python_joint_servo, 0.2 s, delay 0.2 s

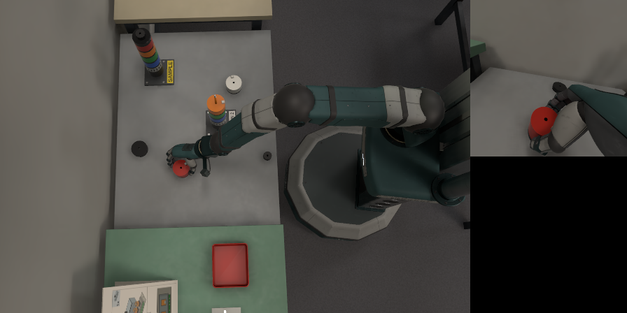R joints -9 68 88 -20 37, 699 137 31, 14 39 -91, 94 -33 0, 53, tips 15 10 124, 21 78 126, 4 78 126. Torso joints 709. Base. Camera 482 402 1478, 3 -22 -98, -99 -11 0
arm.servo_j([-0.162, 1.190, 1.538, -0.346, 0.639])
arm.gripper.move(0.053)
arm.move_thumb(0.015, 0.010, 0.124)
arm.move_index(0.021, 0.078, 0.126)
arm.move_middle(0.004, 0.078, 0.126)
torso.move(0.709)
base.move(0.000, 0.000, 0.000)

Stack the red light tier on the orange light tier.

arm.servo_j([-0.162, 1.186, 1.541, -0.344, 0.639])
arm.gripper.move(0.035)
arm.move_thumb(0.016, 0.027, 0.122)
arm.move_index(0.021, 0.069, 0.124)
arm.move_middle(0.005, 0.070, 0.124)
